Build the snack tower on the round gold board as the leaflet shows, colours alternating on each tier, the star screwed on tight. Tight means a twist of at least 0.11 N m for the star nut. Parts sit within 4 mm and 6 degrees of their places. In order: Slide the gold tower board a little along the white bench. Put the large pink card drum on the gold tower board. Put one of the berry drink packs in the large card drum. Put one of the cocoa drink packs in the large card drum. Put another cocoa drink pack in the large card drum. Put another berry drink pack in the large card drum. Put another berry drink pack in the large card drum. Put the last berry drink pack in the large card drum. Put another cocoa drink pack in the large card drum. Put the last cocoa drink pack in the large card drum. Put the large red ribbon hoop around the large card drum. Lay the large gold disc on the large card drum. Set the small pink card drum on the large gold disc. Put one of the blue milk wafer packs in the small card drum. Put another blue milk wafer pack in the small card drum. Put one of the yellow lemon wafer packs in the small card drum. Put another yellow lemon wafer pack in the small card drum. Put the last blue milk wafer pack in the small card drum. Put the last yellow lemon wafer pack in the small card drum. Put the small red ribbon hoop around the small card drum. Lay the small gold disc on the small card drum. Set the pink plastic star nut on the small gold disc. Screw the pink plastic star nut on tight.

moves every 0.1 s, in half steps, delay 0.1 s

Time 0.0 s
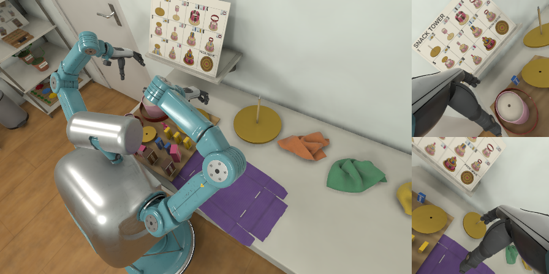C556 R466663392500600500569500572096t515488623i521606624m504606625e493637319 L394669464500600500431500428096t515512623i521394624m504394625e319664449

hold
R511504506t500506501i500494501m500494500
R525508513t500511501i500489501m500488500
R546516525500498500500t500511501i500488501m500488500
R567524538t500512500i500488500m500488500
R581530546500496500500t500512500i500489500m500488500
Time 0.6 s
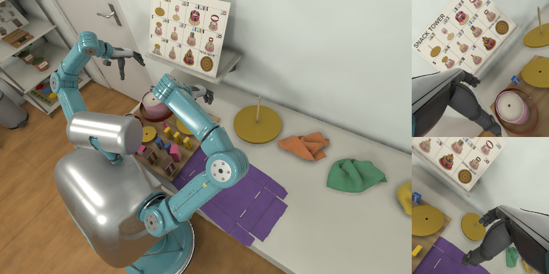C556 R473666395500600500568500573080t515499624i521593626m504594625e495639319 L394669464500600500431500428096t515512623i521394624m504394625e319664449

R588532550t500512500i500489500m500488500e522534511
R593532551500496500500t500512500i500489500m500488500e518532512
R594532552t500504500i500498500m500499500e516534518
R594534552501496498500t501515498i500491499m500496499e514534524
R592532552t500502500i500496500m500496500e510534526
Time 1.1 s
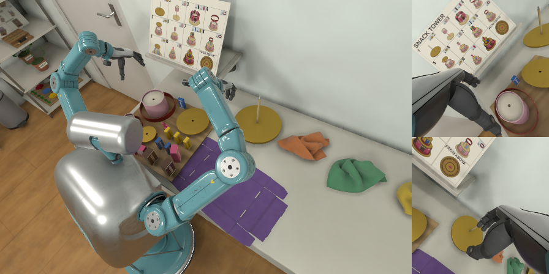C556 R498674409499600499566501575051t515514624i521580626m504581625e501648324 L394669464500600500431500428096t515512623i521394624m504394625e319664449

R592532552503496500500t500502500e504530532
R593534554t500507499i500494499m500497499
R592532552501498498500t500499500i500501500m500499500
R590532551501496498500i500502500
R577526545
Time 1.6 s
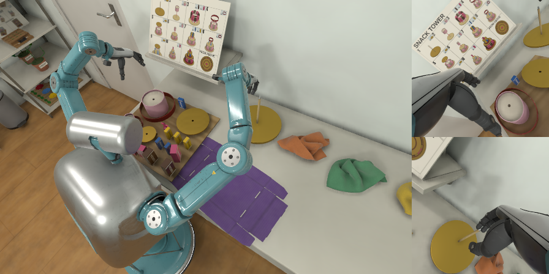C556 R522683423499600499564501577038t515522624i521573625m504575625e501657334 L394669464500600500431500428096t515512623i521394624m504394625e319664448

R557518534
R535510521
R518506512
R512504507501498498500
R508502506
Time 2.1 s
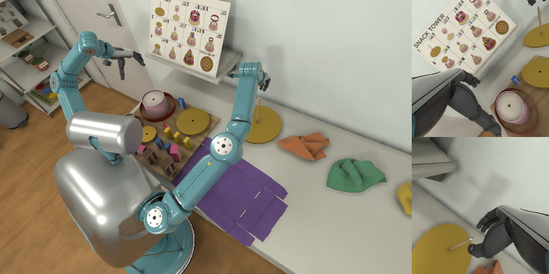C556 R534687430499600500563501578042t515518624i521575625m504576625e495661346 L394669464500600500431500428096t515512623i521394624m504394625e319664448

R506502505
hold
hold
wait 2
R500520500t500503500i500497500m500497500
R500540500t500505500i500495500m500495500
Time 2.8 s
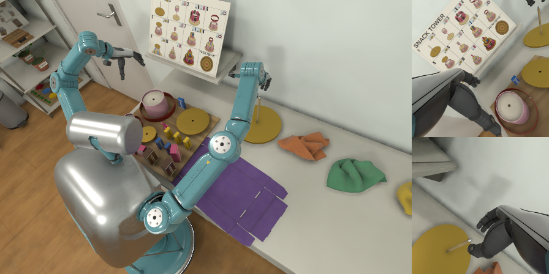C556 R535687430500600500562500578042t515518624i521575625m504576625e494662348 L394669464500600500431500428096t515512623i521394624m504394625e319664448

R501552498i500495500m500495500
R498552499t500504500i500495500m500495500e522518479
R498544499t500503500i500496500m500496500
R500530500500502500500t500503500
R500516500t500507499i500495499m500498499
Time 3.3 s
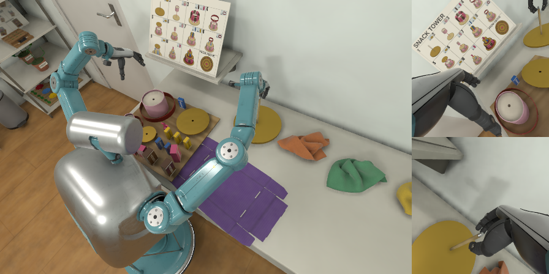C556 R535699430500600500562500578030t515524624i521568625m504568625e500667343 L394669464500600500431500428096t515512623i521394624m504394625e319664448

R500506500500500500500t500501500i500499500m500499500
Rt500504499i500497499m500498499
Rt500498501i500502501m500501501
Rt500500501i500499501m500498501
Rt499502501i500497501m500496501
Rt500505500i500494500m500495500
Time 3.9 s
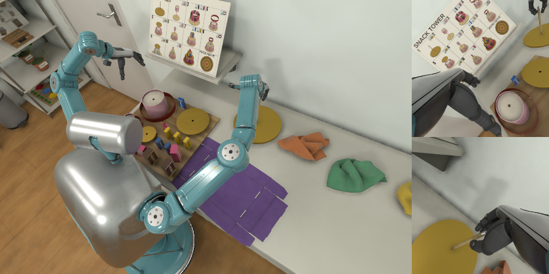C556 R535701430500600500563500578024t515527624i521566626m504567626e500668343 L394669464500600500431500428096t515512623i521394624m504394625e319664448

Rt500506500i500493500m500494500
Rt500505500i500493500m500494500
Rt500505500i500493500m500494500
Rt500505500i500493500m500494500
Rt500505499i500494499m500494499
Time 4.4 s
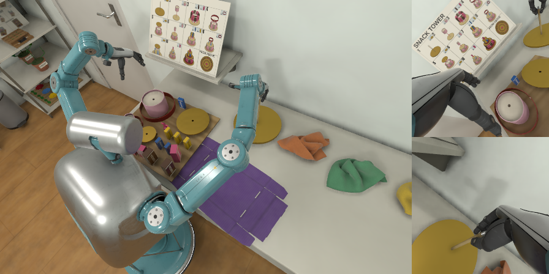C556 R535701430500600500563500578008t515534625i521556626m504558626e500668343 L394669464500600500431500428096t515512623i521394624m504394625e319664448

Rt500505500i500498499m500494500
R500494497t500507498i499492497m500497498
R497488495t502520492i498484494m500494496
R490488487t503529485i498477489m501490493
R484490476t504531483i498476488m501487493
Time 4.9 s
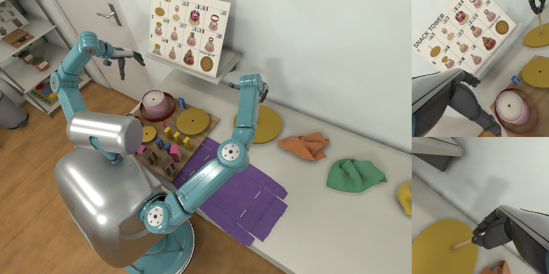C556 R534701430500600500563500578000t516539624i521552626m504554626e500667342 L394669464500600500431500428096t515512623i521394624m504394625e319664448

R480492473t502528485m501485492
R480492473t503529484i498481490m501484491
R482494475t504529485i497478489m503487494
R485500480m502495498
R489514488i497479488
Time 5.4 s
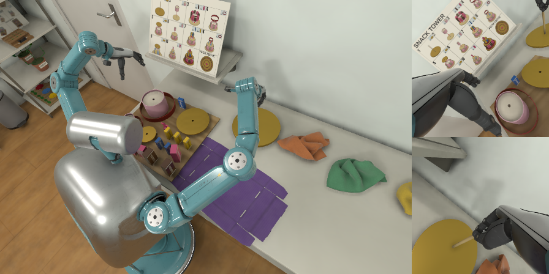C556 R530699423501600500563499578000t514546621i522549625m503546622e505666333 L394669464500600500431500428096t515512623i521394624m504394625e319664448

R493516496t505527486i497479488m501493497
hold
R497508503
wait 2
R496500505t504522488i498481490m500495497
R495492503t503515492i498486493m500498498
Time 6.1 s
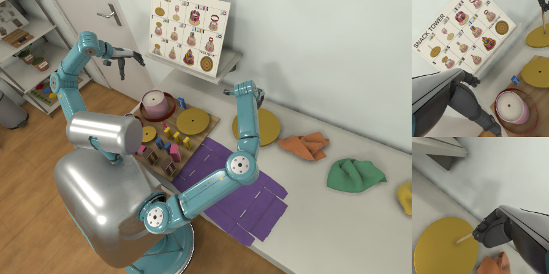C556 R529700421500600501563499577000t514547622i521550625m504546623e506667331 L394669464500600500431500428096t515512623i521394624m504394625e319664448

R496482502499498502500t502507496i500491496m500501500
R498474499t501499499i500497499m500503501
R498464499t500495500i499500500m500504502e491478505
R497458500498498499500e488476505
R498462499i500499500e489480507
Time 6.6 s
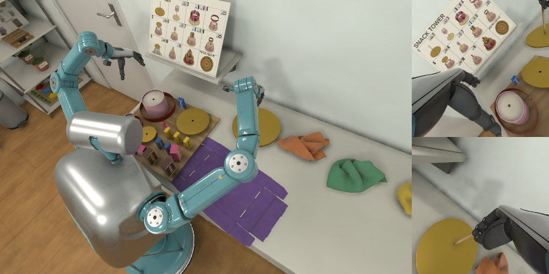C556 R528695421500600500563500578000t515544621i523551626m504549624e505664332 L394669464500600500431500428096t515512623i521394624m504394625e319664448

R500474500
R500484500t501505499i499496499m500498499
Rt502517493i498488494m500493497
Rt504528486i497480489m501489494
Rt503520490i498486493m501493496
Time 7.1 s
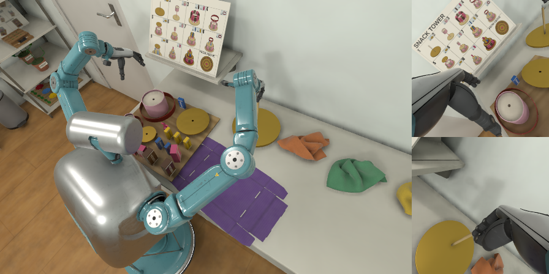C556 R528689421500600499562500578000t514544621i523549625m503550625e503661333 L394669464500600500431500428096t515512623i521394624m504394625e319664448

R501498498t503513493i499491496m502495497
R504496501502502501500t504503497i503499500m502499499
R507494504t503487501i504514503m500510501
R509494508t499475503i500521503m500518502
R512496510t499475504i501523504
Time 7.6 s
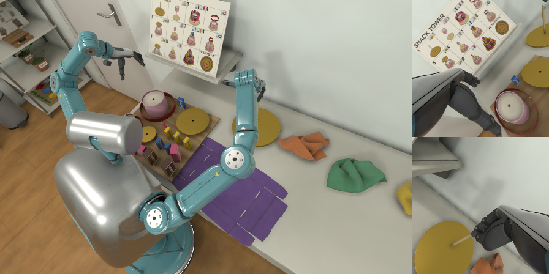C556 R529688421500600500563500578000t513547619i524546624m503550624e503661333 L394669464500600500431500428096t515512623i521394624m504394625e319664448

R517498511t500485502i500515501m501510500
R518500512t501495501i499506500
R514500511t501500501
R511500509t501501501i499500499
R506504505i499499499
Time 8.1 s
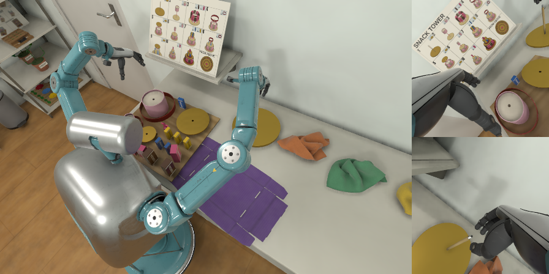C556 R533687424499600500563501578032t513523623i523570627m503569625e500661338 L394669464500600500431500428096t515512623i521394624m504394625e319664448

R503512500
R501526498t501501501
R500536500
R500544500t501502501i499499500
R500544500t501501500
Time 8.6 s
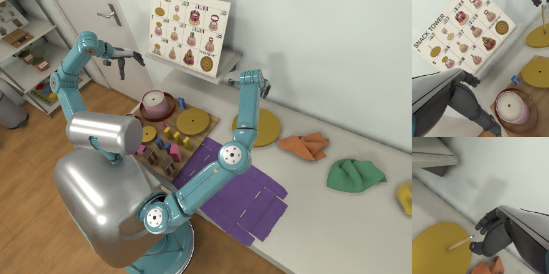C556 R534692425500600500563500578030t514524624i522569626m503569625e502664338 L394669464500600500431500428096t515512623i521394624m504394625e319664448

R500538500
R500526500
R500514500
hold
hold
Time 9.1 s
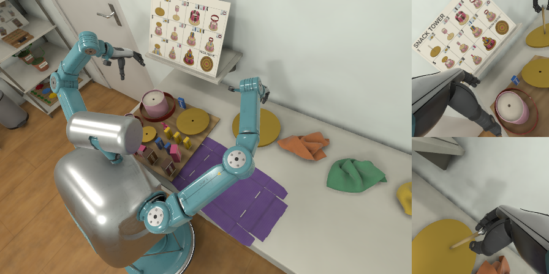C556 R534701425500600500563500578028t515525624i521568626m503569625e504668336 L394669464500600500431500428096t515512623i521394624m504394625e319664448

hold
Rt500504500i500493499m501495500
hold
Rt500504500i500494500m500495500
Rt500504500i500496500m500495500
Rt500504500i500495500m500495500
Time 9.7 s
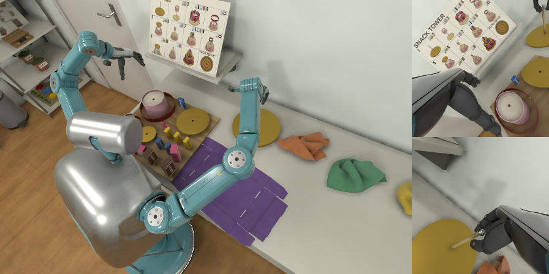C556 R534701425500600500563500578018t515529624i521561625m504564625e504668336 L394669464500600500431500428096t515512623i521394624m504394625e319664448

Rt500504500i500495500m500495500
Rt500504500i500495500m500494500
Rt500504500i500500499m500495500
Rt500504500i500501499m500494499
Rt500504500m500495499
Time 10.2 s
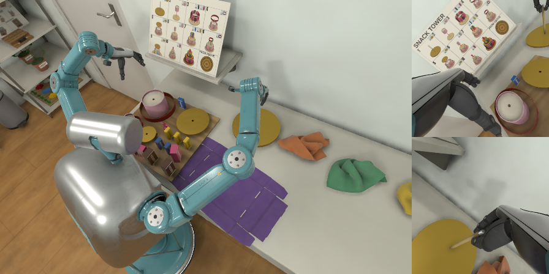C556 R534701425500600500563500578006t515535624i521558626m504555626e504668336 L394669464500600500431500428096t515512623i521394624m504394625e319664448

Rt500504500m500496500
Rt500503499i500497500m500500499
Rt501507497i500494498m500500499
Rt500504498i500496499
Rt500505498i499496498m500499500
Ri499496499
Rt501506499
hold
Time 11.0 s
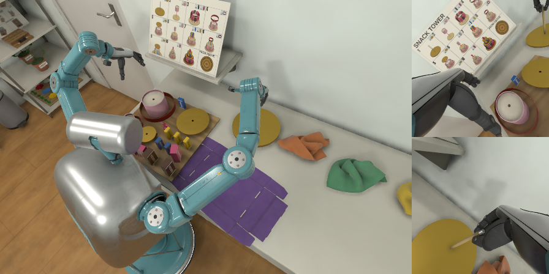C556 R534701425500600500563500578002t515538624i521558625m504551624e504668336 L394669464500600500431500428096t515512623i521394624m504394625e319664448

hold
R498494499t501507498i500495498e498490496
R497490497i500494498m500499500
R492490491t501507498i500493498
R486492486t501508498i499492498
R483496483t502508497i499490497m500499499
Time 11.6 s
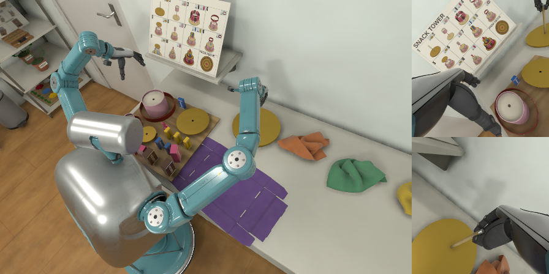C556 R533700424500600500563500578000t515540624i522559626m504550624e504666335 L394669464500600500431500428096t515512623i521394624m504394625e319664449

R486500483t502509497i499489496m500498499
R489504488t502509496i499488495
R494506495t502510497
Ri499488496
hold
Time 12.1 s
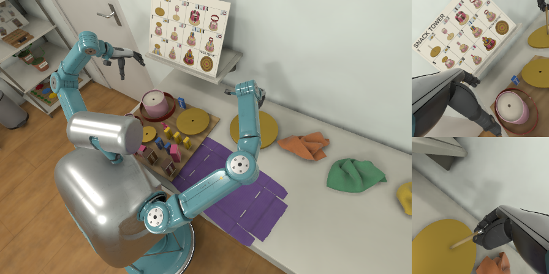C556 R530700421500600500563500578000t514541624i521559626m504549624e506666331 L394669464500600500431500428096t515512623i521394624m504394625e319664449

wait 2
R500502500t501505499i500493498
R500502500500500500500t500500499i500500499m500499500
R500500500t500499500i500501500m500501500
R500496500t500499500i500502500m500502500
R498476499t500498500i500502500m500503500
R497456497t500497500i500503500m500504500
R495442496t501491500i500507500m500513501
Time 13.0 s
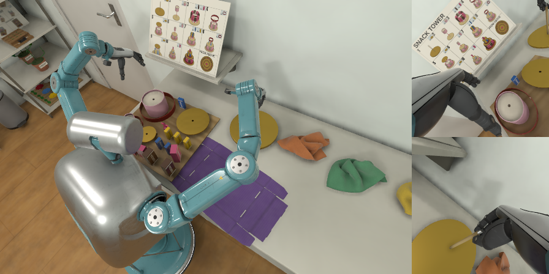C556 R530699421500600500563500578002t514539624i521562626m504550624e506666331 L394669464500600500431500428096t515512623i521394624m504394625e319664449

R487440494t501486501i500511500m500514501
R456460481503502503500t501482500i500514499m500516501e501472477
R423484470505504507500t500481500i500516499m500519501e510480456
R408496463505506507500t500481500i500517500m500521501e512488451
R404502465505504507500t500483500i500516500m500519500e509490461
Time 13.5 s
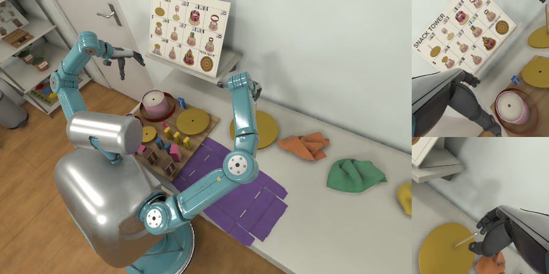C556 R521687417498600502564499577041t515519624i521578625m504571625e505659327 L394669464500600500431500428096t515512623i521394624m504394625e319664448

R403502464506504508500i500509500m500513500e508492462
R401502462506504508500t500494500i500502500e504490470
R401502462505504509500i500499500e499486479
R404504465504504508500
R413502467504504508500
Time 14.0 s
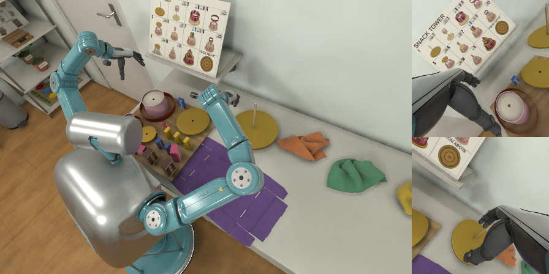C556 R495687408492599509567499574075t515502624i521592626m504591626e507656318 L394669464500600500431500428096t515512623i521394624m504394625e319664448

R425502472505504507500
R447502479
R466500488500502503500
R481500495
R490500497500500503500
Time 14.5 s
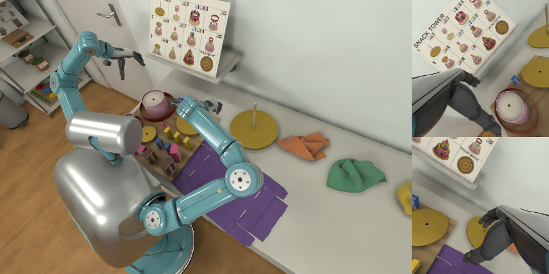C556 R478688401489599512569499572075t515502625i521592626m504592626e506654317 L394669464500600500431500428096t515512623i521394624m504394625e319664448

R494500498
hold
hold
hold
R500496500 L500496500
R498488499e500500503 L498488499e506498505
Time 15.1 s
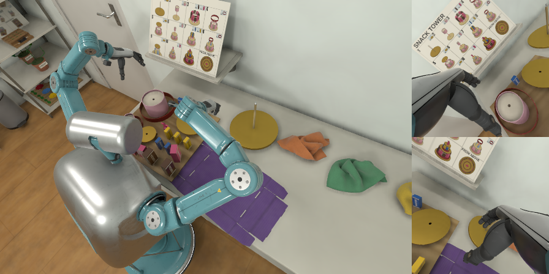C556 R476688401487598512569500572075t515502625i521592626m504592626e506654317 L394669464500600500431500428096t515512623i521394624m504394625e319664448

R498476499501500498500e501498506 L497478497e509492505
R498466499e498492506 L497468497e506480502
R498458499e495482503 L498458499501500498500e506468499
R498450499e492474501 L498448499e507460498
R498444499e490470502 L498444499e511456496
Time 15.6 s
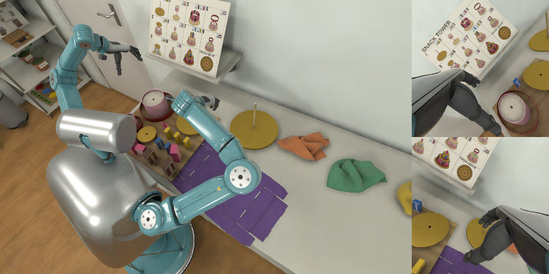C556 R475679400488598513569499572075t515502625i521592626m504592626e505652318 L394660464501600501431501428096t515512623i521394624m504394625e321660449

R500450500e490474502 L500450500e511460499
R500458500e492474501 L500456500e510464498
R500458500e491472498 L500458500e505462497
R500456500e491470498 L498458499e502460494
R500456500e490468497 L501458498e502460494
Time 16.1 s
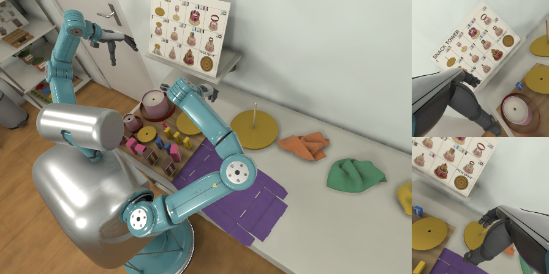C556 R475666400488598513569499572075t515502625i521592626m504592626e502644318 L393647463501600500431501428096t515512623i521394624m504394625e323649448

R500462500e490470497 L502460501e504462495
R502456501e490468500 L502456501e504458495
R500454500e488466498 L500454500e505456494
R500456500e490468500 L500456500e507460495
R502462501e491472498 L502462501e504464495
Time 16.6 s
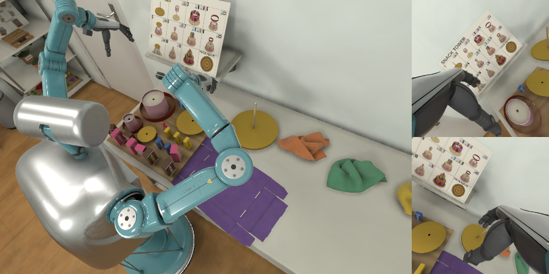C556 R475654400488598513569499572075t515502625i521592626m504592626e500635318 L394635463501600500431501428096t515512623i521394624m504394625e324638447

R502460501e490470500 L502460501e504462495
R500458500e490468500 L500458500e504462495
R500456500e489468501 L500456500e507460495
R502456501e490470502 L502456501e508462496
R502458501e489472504 L502456501e511462496
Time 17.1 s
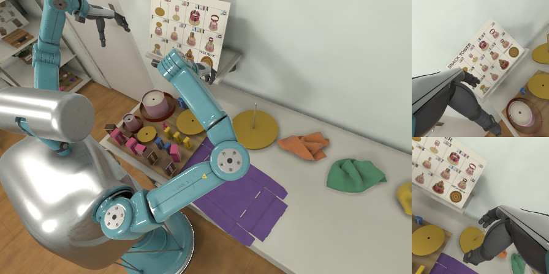C556 R476642400488598513569499572075t515502625i521592626m504592626e497627318 L394624464501600500431501428096t515512623i521394624m504394625e325628445

R502464501e492476504 L502462501499500502500e510466498
R502472501e492480504 L502472501e505472497
R502482501e493492505 L503482503e507484498
Re496506507 Le507500501
hold
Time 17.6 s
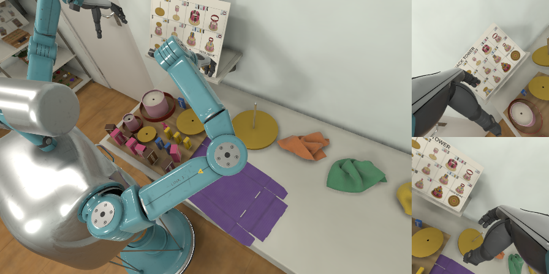C556 R476635400488598513569499572075t515502625i521592626m504592626e495621318 L394616464500600500431500428096t515512623i521394624m504394625e327620445

R502502501499500502500
R500496500
L498498499
R498500499 L501502498t500498501i500502501m500502500
R497522497502500501500 L513520487497500497500t500493501i500507501m500508500e493502499
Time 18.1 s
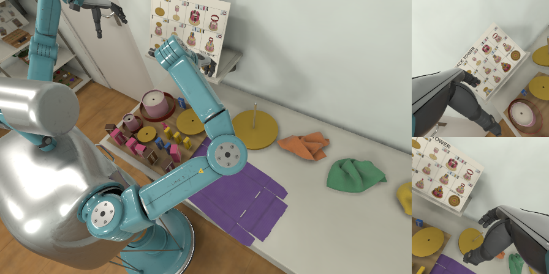C556 R476635400487598512569500572075t515502625i521592626m504592626e495622319 L394616464500600500431500428096t515512623i521394624m504394625e328621445

R495546491505502504500 L529542472494498495500t500489501i500511501m500512500e487508500
R492570485508504509500 L543562458491498492500t500493500m500511500
R487588481510504510500 L553574448490498490500t500495500i500504500m500505500
R487596481510504510500 L556582445489498488500t500497500
R485598480511504512500 L556582445489498488500t500487501i500508501m500504500
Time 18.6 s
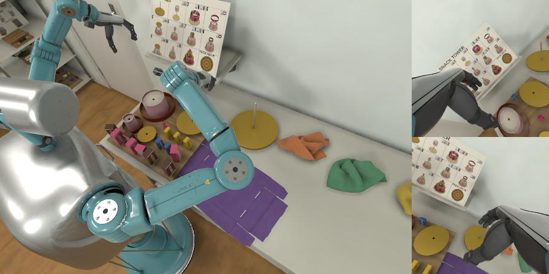C556 R473652398482597519571500570075t515502625i521592626m504592626e498633314 L405631454506600494432500427080t515501624i521406625m504406625e326625445

R485598480510504513500 L554582444488498490500t500497500i500501500m500501500
R485598480510504513500 L556582442488498490500t500490500i500506500m500504500
R488588483510502510500e499554455 L557582443489496488500t500504499i500498499m500499500
R489576485508502509500e498542459 L556584445489496488500m500499500
R492554488505502507500 L556582445489498488500t500506500
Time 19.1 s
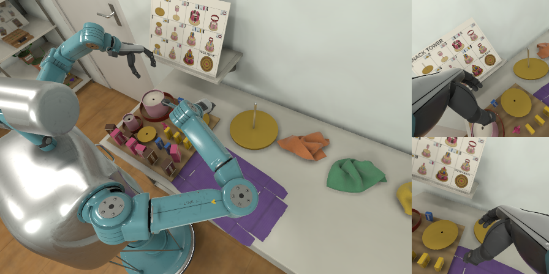C556 R470676393473592528573501568075t515502625i521592626m504592626e499650301 L420653439517597484434499425069t515494624i521410625m504409625e331636446

R495534493503502503500 L556582445489498488500
R497514497 L556584445489498488500
L556582445489498488500
R501500498 L549574450490498490500
L542562459492498491500
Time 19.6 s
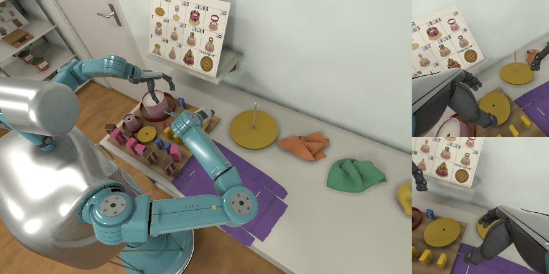C556 R468683392471591530574501567075t515502625i521592626m504592626e498655297 L436675424527593475435498424075t515498624i521408625m504408625e340650445

R500500500 L529542472495498493500
L516524484497498495500
L506512492
hold
hold
